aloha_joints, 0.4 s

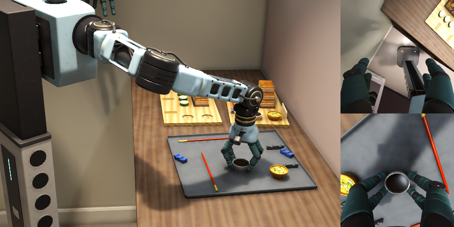R joints 89 101 -110 94 89 -69 -125, 323 -570 29, 0 0 -100, -48 88 0, 41, tips 19 -29 131, 19 28 130, -19 28 131, -19 -28 131. L joints 148 59 -117 121 -54 97 -33, 349 217 336, 0 0 -100, 0 -100 0, 112, tips 19 66 131, 19 -66 131, -19 -66 131, -19 66 131. Torso joints 732. Base. Camera -676 -1403 789, 59 69 -43, 76 -65 2
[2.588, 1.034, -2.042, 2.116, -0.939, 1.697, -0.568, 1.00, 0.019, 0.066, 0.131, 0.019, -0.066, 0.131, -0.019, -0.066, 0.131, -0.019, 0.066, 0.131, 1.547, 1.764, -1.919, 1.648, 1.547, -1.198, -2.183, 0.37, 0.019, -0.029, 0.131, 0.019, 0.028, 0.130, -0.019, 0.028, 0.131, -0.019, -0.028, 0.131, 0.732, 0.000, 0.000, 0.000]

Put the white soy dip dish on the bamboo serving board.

[2.588, 1.034, -2.043, 2.117, -0.939, 1.697, -0.568, 1.00, 0.019, 0.066, 0.131, 0.019, -0.066, 0.131, -0.019, -0.066, 0.131, -0.019, 0.066, 0.131, 1.550, 1.771, -1.909, 1.656, 1.544, -1.211, -2.181, 0.19, 0.019, -0.022, 0.130, 0.019, 0.019, 0.129, -0.019, 0.019, 0.129, -0.019, -0.018, 0.129, 0.732, 0.000, 0.000, 0.000]
